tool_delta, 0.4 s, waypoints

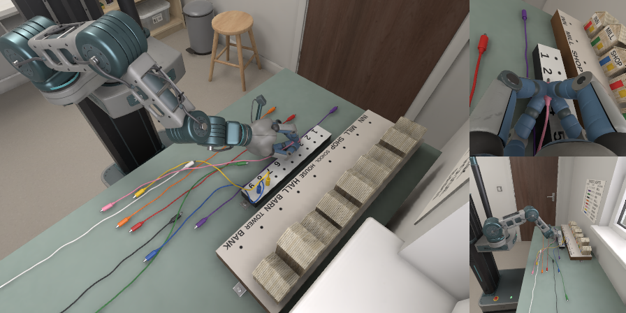R 141 620 516, 86 45 24, 19 16 -97, 8, tips 0 -10 152, 8 0 152, 0 16 155, -16 0 156. Camera 1404, -4 80 60, 100 5 0

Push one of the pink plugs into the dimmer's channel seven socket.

R502498499500500500492t500510493i481500486m500472482r529500480
